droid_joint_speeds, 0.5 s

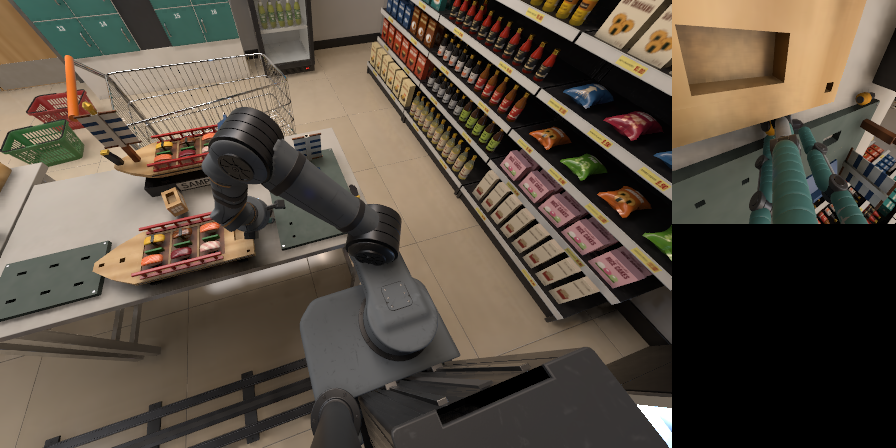R joints 1 -61 42 118 -83 37 -17, 532 244 16, 51 -13 -85, 63 73 26, 35. Torso joints 724. Base. Camera 6 148 727, 50 -16 -85, -30 -95 0

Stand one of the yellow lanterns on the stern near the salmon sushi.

[0.02, -0.02, 0.04, -0.02, -0.03, -0.01, 0.04, 1.00, 0.000, 0.000, 0.000, 0.000]
